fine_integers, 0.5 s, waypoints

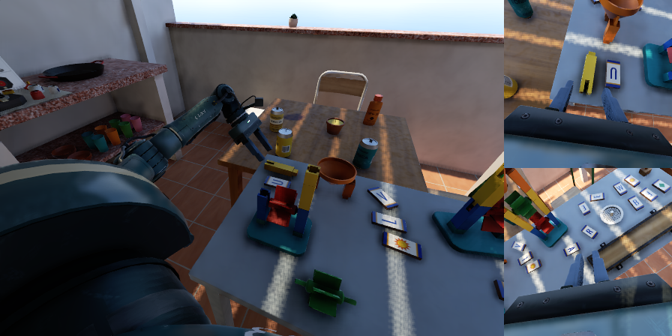R 439 -291 224, 65 -3 -76, -5 -100 0, 17. L 526 410 59, 20 -65 -73, -96 -30 0, 53. Base. Head 43 38. Camera 92 59 437, 57 53 -62, 68 -73 0
43925,-29136,22371,29313,-729,10870,1726,52566,41026,5863,20781,-15328,8139,5311,0,0,0,7517,6719

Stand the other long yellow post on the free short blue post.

43930,-29129,22368,29319,-736,10866,1726,54057,37124,1628,20839,-15256,8161,5311,-1,-13,1,7487,6714
